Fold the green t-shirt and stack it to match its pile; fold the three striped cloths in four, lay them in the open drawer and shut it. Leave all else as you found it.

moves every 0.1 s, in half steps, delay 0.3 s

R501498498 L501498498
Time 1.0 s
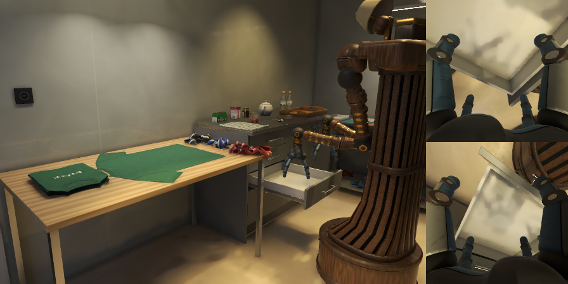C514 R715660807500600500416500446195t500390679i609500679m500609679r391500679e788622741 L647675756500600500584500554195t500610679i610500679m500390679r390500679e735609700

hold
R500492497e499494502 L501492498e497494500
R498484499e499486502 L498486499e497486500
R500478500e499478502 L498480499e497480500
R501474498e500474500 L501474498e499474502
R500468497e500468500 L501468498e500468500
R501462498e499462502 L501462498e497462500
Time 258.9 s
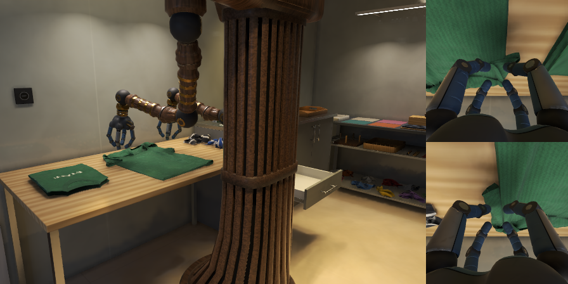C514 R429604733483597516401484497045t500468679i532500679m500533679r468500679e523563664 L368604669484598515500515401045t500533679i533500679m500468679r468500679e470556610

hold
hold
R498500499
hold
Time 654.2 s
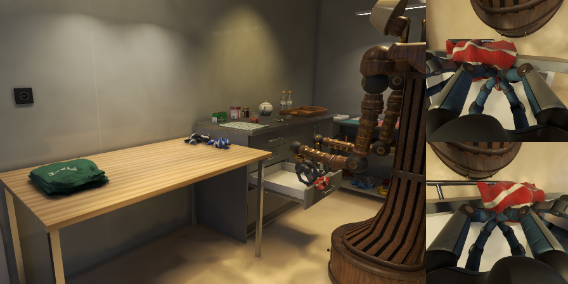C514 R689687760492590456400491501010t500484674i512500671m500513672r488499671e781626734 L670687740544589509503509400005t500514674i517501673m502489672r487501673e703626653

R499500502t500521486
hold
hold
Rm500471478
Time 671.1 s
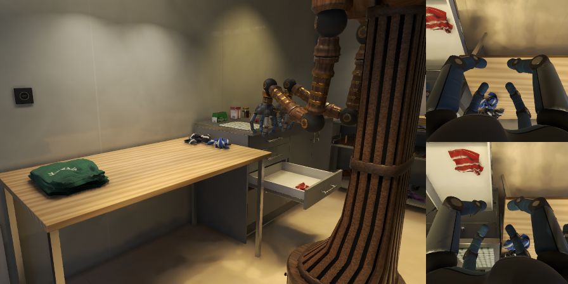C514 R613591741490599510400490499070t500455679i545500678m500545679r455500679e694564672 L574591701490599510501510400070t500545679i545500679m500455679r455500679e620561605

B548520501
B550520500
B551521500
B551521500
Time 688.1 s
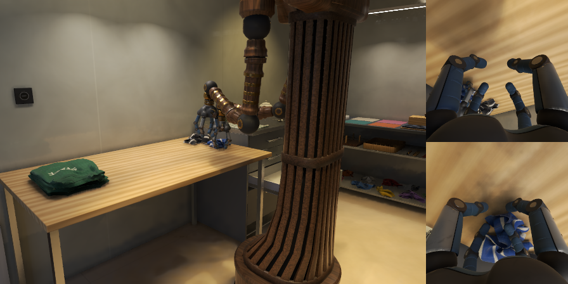C514 R515629765500600501428499570058t500460679i540500679m500538678r461500679e607559713 L490594706490599510459505409070t500545679i545500679m500455679r455500679e544564615

R503504500
Rm500505502
R503504500m500506503
hold
Rm499506503
hold
Rt500504500i496500500m499499501r504500500
Rt500510500i490500500m500497501r509500500
Rt500505500i494500500m500496501r506500500
Rt500505500i495500500m500497501r505500500
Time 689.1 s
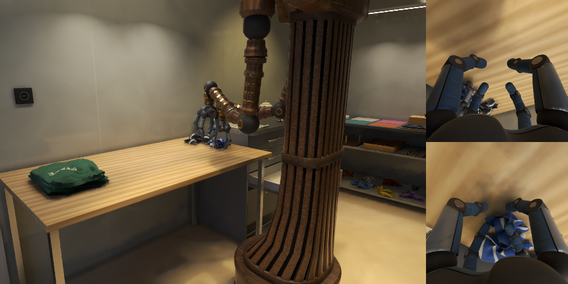C514 R515629765499600501428499570058t500460679i540500679m500538678r461500679e607559713 L490594706490599510459505409070t500545679i545500679m500455679r455500679e544564615

Rt500503500i497500500m500496501r504500500
Rt500501500i499500500m500499500r501500500
Rt500505498i492500497m500493497r507500497
Rt500501500i499500500m500499500r501500500
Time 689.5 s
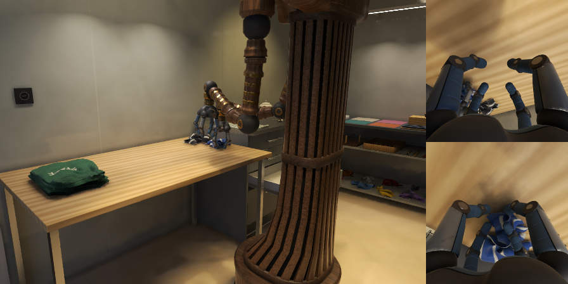C514 R515629765499600501428499570046t500468679i533500679m500533678r467500679e607559713 L490594706490599510459505409070t500545679i545500679m500455679r455500679e544564615

Rt500505500i495500500m500495501r505500500
Rt500509501i492500501m499492502r509500501
R502502497t500504500i494500500m499491501
Rt500505500i495500500m499496500r505500500
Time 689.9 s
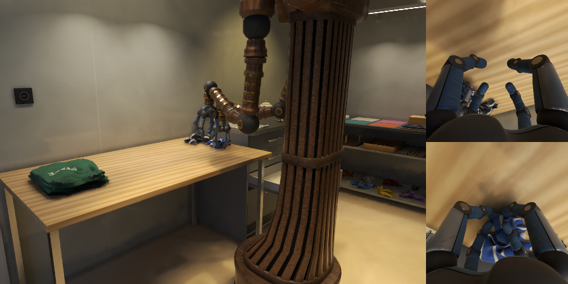C514 R515629765499600501428499570039t500471678i528500678m501530677r471500678e607559713 L490594706490599510459505409070t500545679i545500679m500455679r455500679e544564615

Rt500504498i494500497m500495497r506500497
Rt500515492i478500488m500480488r521501487
Rt500524486i466501477m500466478r534501477
Rt500521487i469501478m500469480r531501478
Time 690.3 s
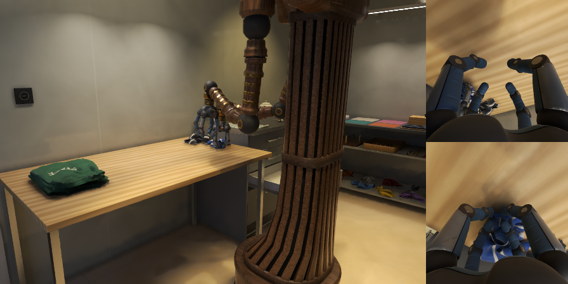C514 R515629765499600501428499570027t500477679i524500679m500524679r477499680e607559713 L490594706490599510459505409070t500545679i545500679m500455679r455500679e544564615

Rt500522485i467501475m500467476r530503477
Rt500522484i466501473m499466475r528504477
Ri465501473r528504477
Rt500522484m500466475
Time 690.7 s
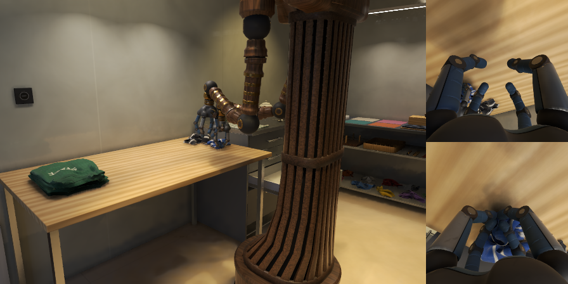C514 R515629765499600501428499570010t500486675i515499675m501516674r490496672e607559713 L490594706490599510459505409070t500545679i545500679m500455679r455500679e544564615

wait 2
R502494497498496499500
R505482493498494499500
R505476493500492500500t500522484
R503472492500492500500
R500470493500492500500
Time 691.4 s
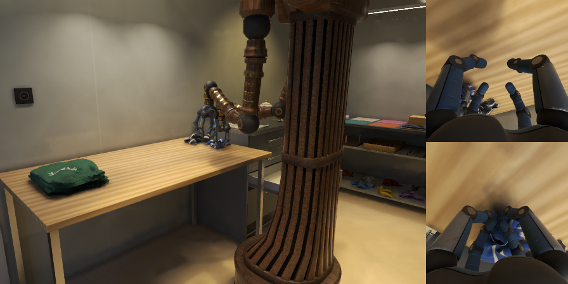C514 R515628764500600500427500569008t500487674i514499674m500515674r491496672e606559713 L490594706490599510459505409070t500545679i545500679m500455679r455500679e544564615

R500472493501494498500
R502474494501494498500
R502472494500492500500
R502472494500492500500
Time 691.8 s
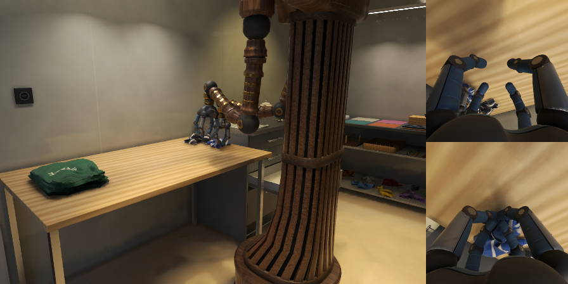C514 R515622763499600500423499564008t500487674i514499674m499514674r491497672e607560713 L490594706490599510459505409070t500545679i545500679m500455679r455500679e544564615

R502472494498492499500
R500474493500492500500
R500474493500494500500
hold
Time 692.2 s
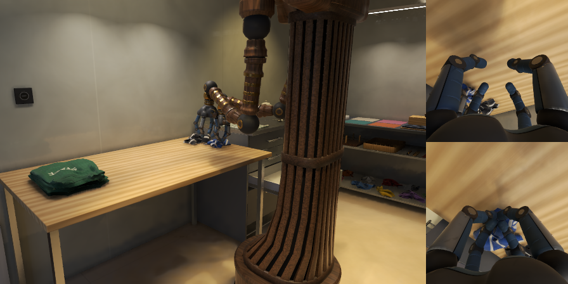C514 R516616762500600501420499560008t500487674i514499674m499514674r491497672e607560713 L490594706490599510459505409070t500545679i545500679m500455679r455500679e544564615

R501494498500498500500
hold
hold
R501474491505494503500 L498492486512508501500t500502500i502500500m500498500r498500500
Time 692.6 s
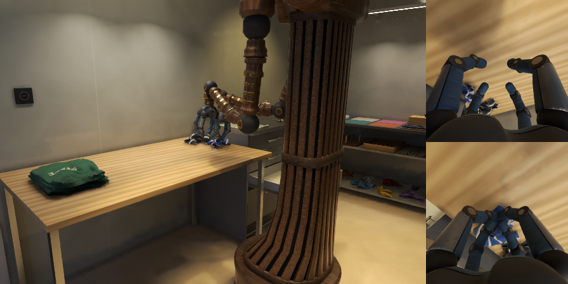C514 R515612761500600500417500556008t500487674i514499674m499514674r491497672e607559713 L490594706490599510459505409070t500545679i545500679m500455679r455500679e544564615

R500448483510490507500 L496484475522516501500
R499438480511488508500 L494482467526520501500t500504500i504500500m500496500r496500500
R499440480511486508500 L494482467526520501500t500502500i501500500m500499500r499500500
R499442480510486507500 L495482469526518501500t500504500i504500500m500496500r496500500
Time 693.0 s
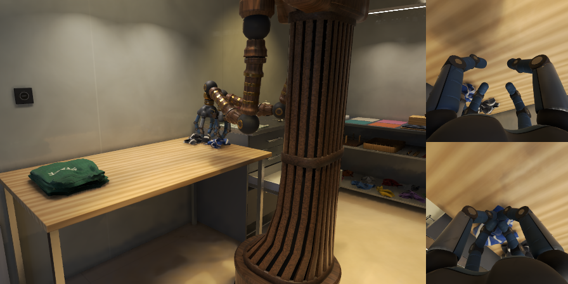C514 R515610761499600502416498554008t500487674i514499674m499514674r491497672e607560712 L489594706490599513457508410070t500545679i545500679m500455679r455500679e544564612

R497444483510486507500 L495484472526518501500t500502500i502500500m500498500r498500500
R499444484510486507500 L494484471526518501500t500504500i505500500m500495500r495500500e498490420
R500442483511488508500 L494482471526518501500t500501500i502500500m500498500r498500500
R500442483510488510500r528503478 L495482472526518501500t500504500i505500500m500495500r495500500
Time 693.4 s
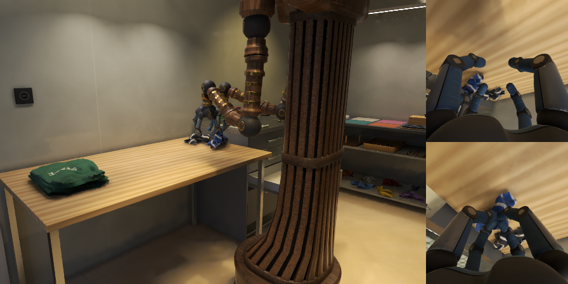C514 R515598757492599509412489546008t500487674i514499674m499514674r491497672e610561709 L488590700492595531445522419076t500548679i548500679m500452679r452500679e544564594

R500442483509486509500 L495484472526518501500t500502500i501500500m500499500r499500500
R500442486513488506500 L498488479522514501500t500504500i504500500m500496500r496500500
R499440487514492508500 L503490490517508500500t500501500i501500500m500499500r499500500
R500440490513492506500 L505490493516506499500t500503500i503500500m500497500r497500500
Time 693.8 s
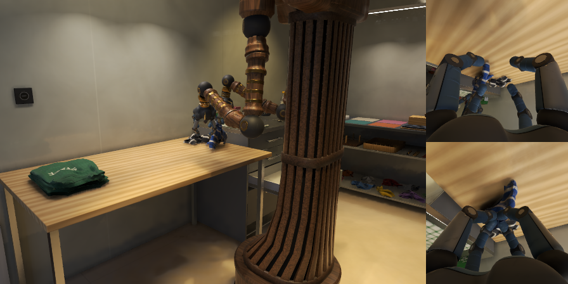C514 R514583753484597516409479534008t500487674i514499674m499514674r491497672e612562706 L487585694497586552433537435084t500552679i552500679m500448679r448500679e545561577

R501440491513492506500 L505490493514506498500t500501499r499500499
R500440490514492508500 L503492492514506498500t500503499i503500499m500497499r497500499
R501442488514494508500 L503492492516506499500t500501500r498500500
R501442488513494506500 L506492492517506497500t500503500i503500500m500498500r497500500
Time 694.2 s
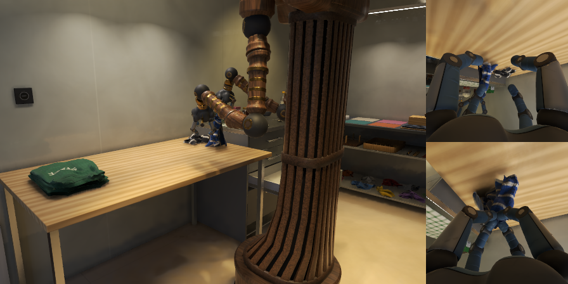C514 R513570751477594524408471525008t500487674i514499674m499514674r491497672e611562706 L487583691502577563428545447090t500555679i555500679m500445679r445500679e547559568

R501440488513492506500 L506492492517508497500t500503500i503500500m500497500r497500500
R500440490514492508500 L505492493516508499500
R500442490514492508500 L503490495514506498500t500502500i502500500m500497500r497500500
R501444491513492506500 L505492493514506498500
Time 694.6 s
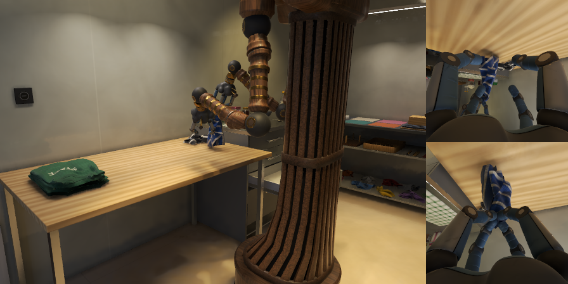C514 R513556749470590532408464516008t500487674i514499674m499514674r491497672e610561706 L487581690506569572427552456095t500557679i558500679m500443679r443500679e549557562

R503446490513494506500 L505492493513506499500t500501500i501500500
R503446490513494506500e482496487 L505492493513506499500t500502500i502500500m500499500
R501446491513494506500e477496477 L503492495514504498500m500499500r499500500
R500444490513492506500e476496478 L505492493514506498500t500502500i502500500m500498500r498500500
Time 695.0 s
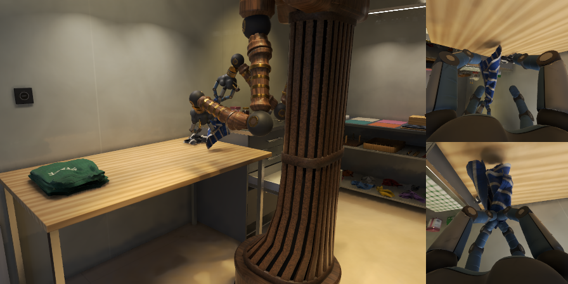C514 R512543746463584539410457506008t500487674i514499674m499514674r491497672e607561707 L488579689512561579425558466101t500560679i560500679m500440679r440500679e550555559

R500442490514492508500e476496485 L505492493514506498500
R500442490514494508500e476496488 L505492493516506499500t500502500i502500500m500498500r498500500
R501440491514494508500e475494490 L505492493516506499500m500498500r498500500
R503440490514492508500e476492493 L505490493514506498500t500502500i503500500m500498500r498500500
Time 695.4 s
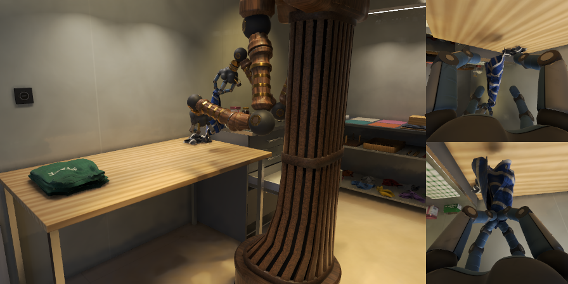C514 R511531744457578544412453497008t500487674i514499674m499514674r491497672e603560704 L488577687516552584425561476103t500562679i562500679m500439679r439500679e551554557

R503440490514492508500e475492497 L503490495514508498500m500498500r498500500
R503454492511494505500e481494499 L503494495512506501500
R502480497e491498499
R503494500502500501500e498500499 L504498501
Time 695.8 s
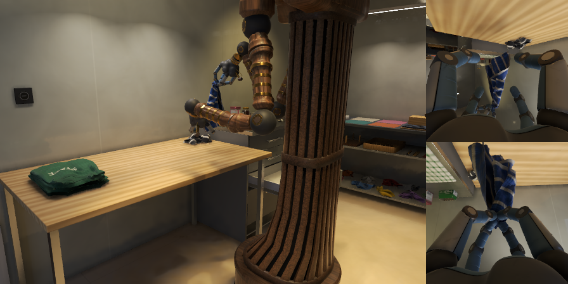C514 R511518742450571550415449487008t500487674i514499674m499514674r491497672e597558701 L489575686520542588425565486107t500564679i563500679m500437679r437500679e553553555

Re502502501
hold
hold
hold
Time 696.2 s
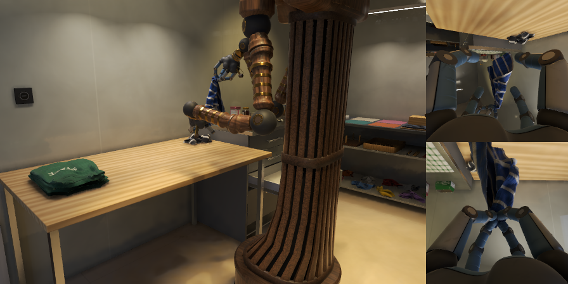C514 R510512741447567552417448482008t500487674i514499674m499514674r491497672e594557701 L489574686523538590425565492109t500564679i565500679m500436679r436500679e553553555

hold
R504500501 L504498501
R506500502
hold
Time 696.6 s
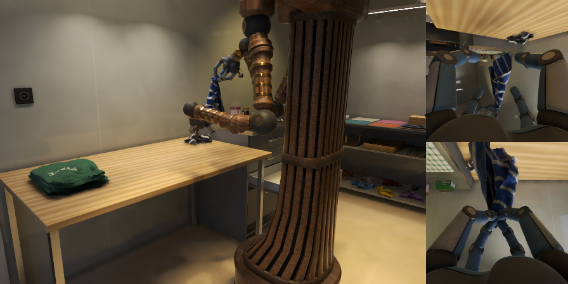C514 R510512741447567552417448482008t500487674i514499674m499514674r491497672e594557701 L489574686523538590425565492109t500564679i565500679m500436679r436500679e553553555

hold
hold
hold
hold
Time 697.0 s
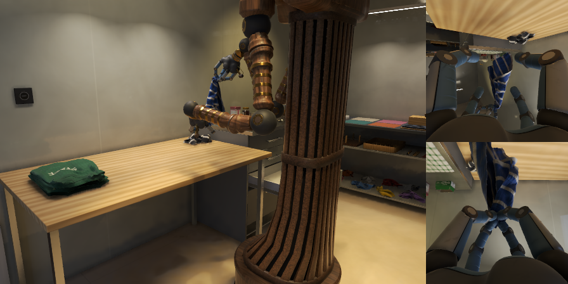C514 R511512742447567552417448482008t500487674i514499674m499514674r491497672e595557701 L489574686523538590425565492109t500565679i565500679m500436679r436500679e553553555

hold
hold
hold
hold
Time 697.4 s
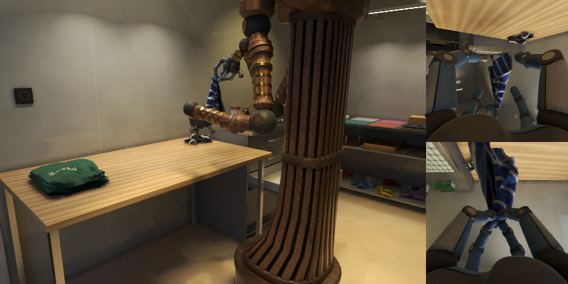C514 R511512742447567552417448482008t500487674i514499674m499514674r491497672e595557701 L489574686523538590425565492109t500565679i565500679m500436679r436500679e553553555

hold
hold
hold
hold
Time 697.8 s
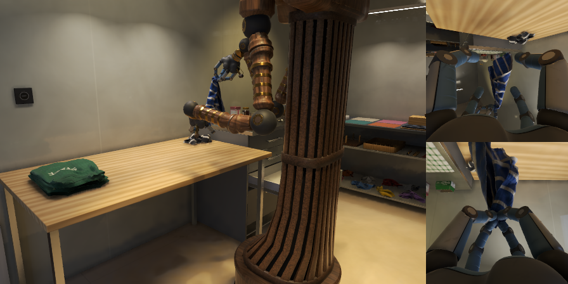C514 R511512742447567552417448482008t500487674i514499674m499514674r491497672e595557701 L489574686523538590425565492109t500565679i565500679m500436679r436500679e553553555

hold
hold
hold
hold
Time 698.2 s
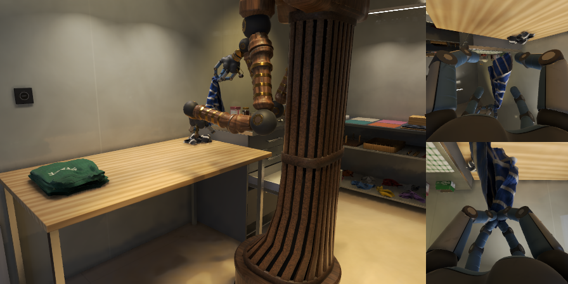C514 R511512742447567552417448482008t500487674i514499674m499514674r491497672e595557701 L489574686523538590425565492109t500565679i565500679m500436679r436500679e553553555

hold
hold
hold
hold
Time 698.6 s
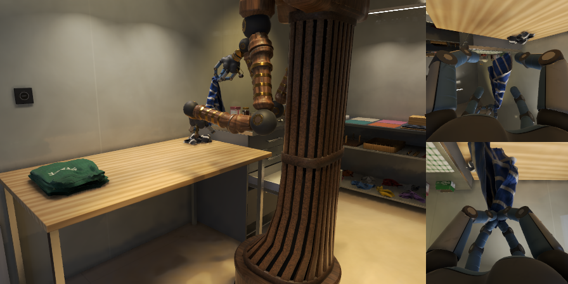C514 R511512742447567552417448482008t500487674i514499674m499514674r491497672e595557701 L489574686523538590425565492109t500565679i565500679m500436679r436500679e553553555

hold
R503496502502490501500 L497504505501504498500t500499500i499500500m500501500r501500500
R507496505502482501500 L487510511501508498500t500496499i493500499m500507499r507500499e473514528
R507498507500478500500 L485512514500510500500t500498500i498500500m500502500r502500500e468516534
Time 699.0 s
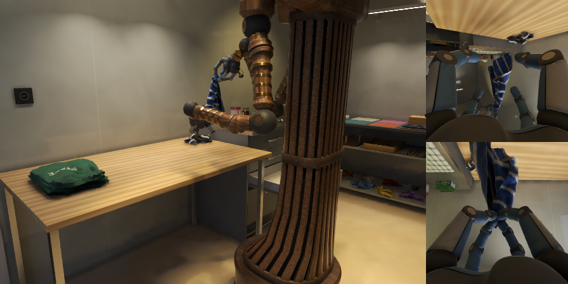C514 R511512742447567552417448482008t500487674i514499674m499514674r491497672e595557701 L489574686523538590425565492109t500565679i565500679m500436679r436500679e553553555

R505498506500478500500 L486510512502512501500t500496499i494500499m500506499r506500499e473516538
R504498505499480502500 L485510511503510500500t500490499i486500498m500514498r514500498e477514540
R504498505499486502500 L485510511501510498500t500500501i499500500m500501500r501500500
R502498504500486500500 L486510510500510500500t500497500i495500500m500505500r505500500
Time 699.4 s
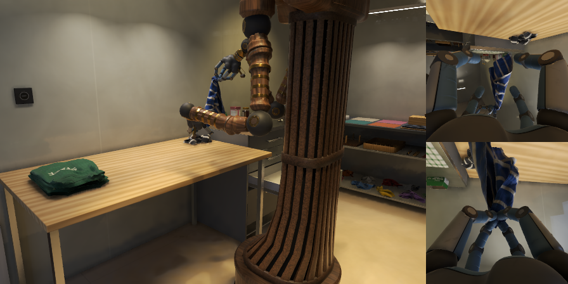C514 R511511742441567546419448472008t500487674i514499674m499514674r491497672e596558703 L487576688528537589425566496103t500562678i561500678m500440678r439500678e549556560

R502498504498488499500 L486510510500510500500t500502501i505500501m500494501r494500501
R502498504498488499500 L485510511500510500500i503500501m500497501r497500501
R503498507500482500500 L485512514500510500500i502500501m500498501r498500501
R504498508500478500500 L485512511500510500500t500499501m500499501r499500501
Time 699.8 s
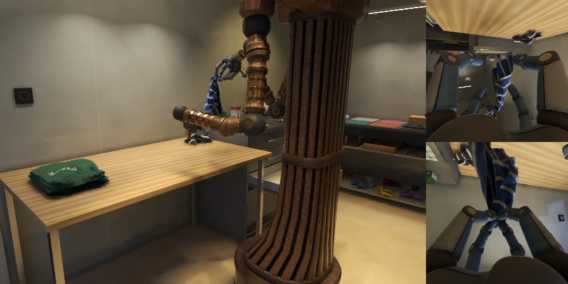C514 R510511743436567538424447463008t500487674i514499674m499514674r491497672e598558704 L483578690535535587425566504094t500558678i555500678m500445678r445500678e544559569

R508496506500478500500 L486510512502510501500t500498500i499500500m500501500r501500500
R509496504502478501500 L484508513502510501500t500496499i495500499m500505499r505500499
R509496504500478503500 L487510511500510500500t500498500i498500500m500502500r502500500
R507496505499480502500 L495516511498510499500t500497499i496500499m500504499r505500499e506508605
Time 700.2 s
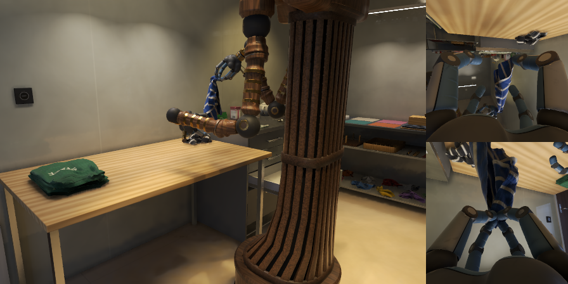C514 R510511744432568529429448453008t500487674i514499674m499514674r491497672e598558707 L479581692543534584426567510095t500558679i557500679m500443679r443500679e540562582

R505496506500482500500 L493512510500508500500t500492499i490500498m500510498r510500498e508504621
R505498503500482500500 L489506512500508500500t500498500i498500500m500503500r503500500e496496613
R505498503500480500500 L486506512499510502500t500495499i492500499m500508499r508500499e482492588
R505496503500480500500e502494528 L483506510499510502500t500502501i503500502m500497502r496500502e469490568
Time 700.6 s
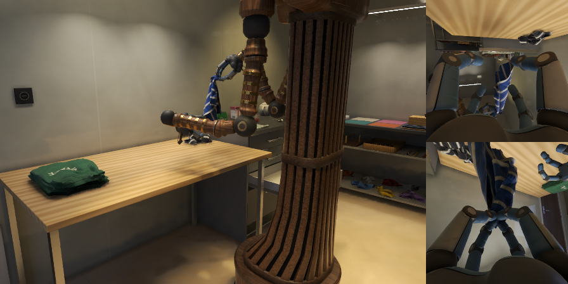C514 R511510745428567517437448442008t500487674i514499674m499514674r491497672e599558710 L476584695549533581428567517089t500555679i554500678m500445678r446500679e539564601

R505496503500484500500e507494535 L483506510500510500500t500502501m500497501e466490545
R505498503499486502500e510496531 L489506509500508500500r495500501e468492521
R503498502499484502500 L491506506500508500500t500500501i501500500m500499500r499500500e471494509
R503496502500484500500e505494528 L491504506502508501500t500499500e469494505
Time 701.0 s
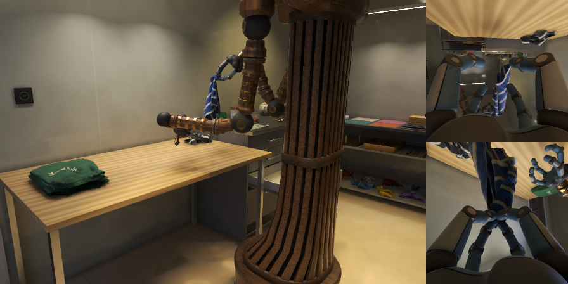C514 R511510745426567508445448434008t500487674i514499674m499514674r491497672e599557714 L474586697554532578429567521078t500550678i548500677m500452678r452500678e537563618

R503496502500484500500 L490506507502506501500i499500500e469492502
R504498505500484500500e508492530 L489510509500506500500t500497499i497500499m500503499r503500499e464492502
R505498503500480500500e511492537 L486510510500508500500t500494498i492500498m500507498r508500498e459492503
R505498503497484500500 L488508506500508500500t500498500i498500500m500502500r502500500e466492500
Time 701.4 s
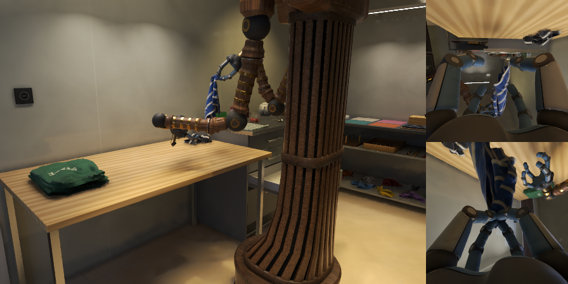C514 R511510746426567498455448428008t500487674i514499674m499514674r491497672e600556720 L470588699560531574431567527083t500551679i551500679m500449679r448500679e530562621

R503496502 Lt500501501i502500501m500499501r499500501
R503496500500498500500 Lt500503501i504500501
R504498498
hold
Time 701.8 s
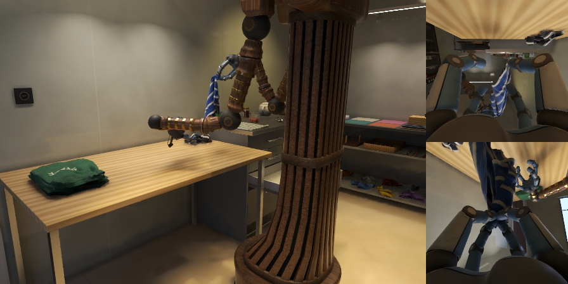C514 R512510747427567488464447423008t500487674i514500674m499514674r491497672e602555726 L467590701564531570433567532074t500547678i546500678m500453677r453500678e522560621

hold
hold
hold
hold
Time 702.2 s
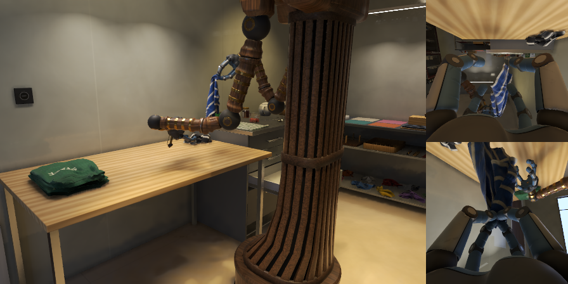C514 R512509746427567488465447423008t500487674i514500674m499514674r491497672e602554727 L467590701564531570433567532079t500550679i550500679m500451679r450500679e522560621

R504498498
hold
hold
hold
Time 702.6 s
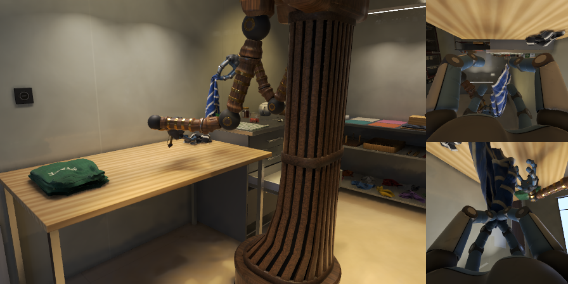C514 R512510747427567488464447423008t500487674i514500674m499514674r491497672e602554727 L467590701564531570433567532080t500550679i550500679m500451679r450500679e522560621

hold
hold
hold
hold
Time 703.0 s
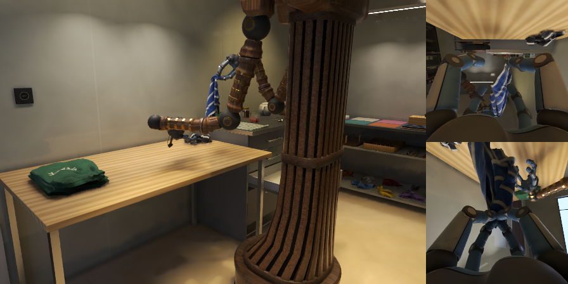C514 R512510747427567488464447423008t500487674i514500674m499514674r491497672e602554726 L467590701564531570433567532080t500550679i550500679m500451679r450500679e522560621

hold
hold
hold
hold
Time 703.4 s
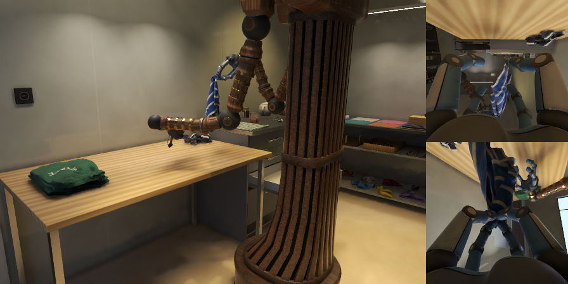C514 R512510747427567488464447423008t500487674i514500674m499514674r491497672e602554726 L467590701564531570433567532080t500550679i550500679m500451679r450500679e522560621

L511494515500494500500t500499500i499500500m500501500r501500500
L521488529503490500500t500497499i496500499m500504499r505500499
L525486535503488500500t500498500i498500500m500502500r502500500
L523488533501488498500t500497499i495500499m500505499r506500499
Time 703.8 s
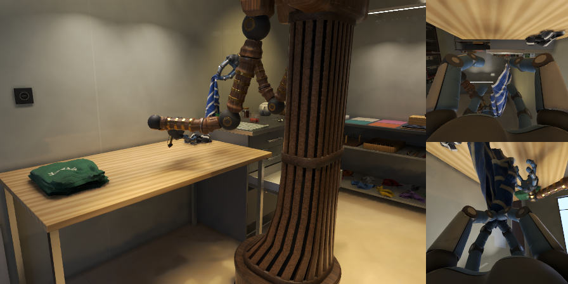C514 R512510747427567488464447423008t500487674i514500674m499514674r491497672e602554726 L467590701564531570433567532080t500550679i550500679m500451679r450500679e522560621

L523490533504488498500t500492498i488500497m500512497r512500497
L522488535504488498500t500500501i500499500m500501500r501500500
L523488533504488498500t500497500i495500499m500505499r505500499
L523488533504488498500t500502501i504500502m500495502r495500502
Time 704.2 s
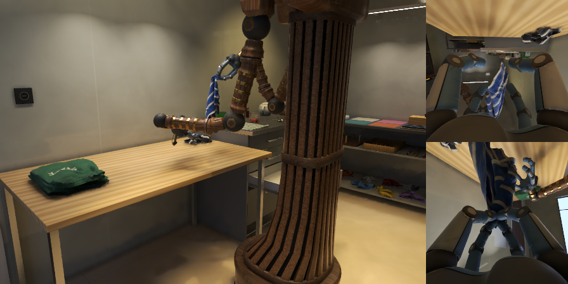C514 R512509747427567488465447423008t500487674i514500674m499514674r491497672e602554726 L471588708558530576431568527074t500547678i547500678m500453678r454500679e528562618

L523488533503488500500
L520488531501488498500
L514492518501492498500
hold
